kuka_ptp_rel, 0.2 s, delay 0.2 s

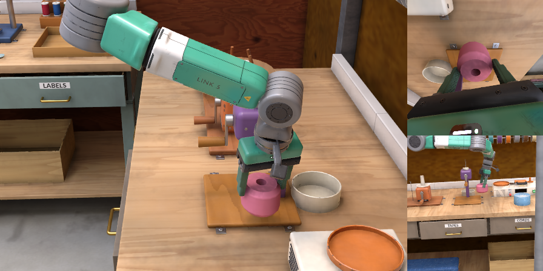R joints 98 88 -111 89 104 -75 -116, 286 -378 119, -6 27 -96, -97 -23 0, 75. Torso joints 233. Base. Camera 129 -1276 718, 4 88 -47, 100 -5 0

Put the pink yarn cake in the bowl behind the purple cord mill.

PTP_REL {A1 -6.07, A2 -0.25, A3 0.47, A4 -6.20, A5 0.50, A6 -2.22, A7 -7.42}
GRIP(72.6)
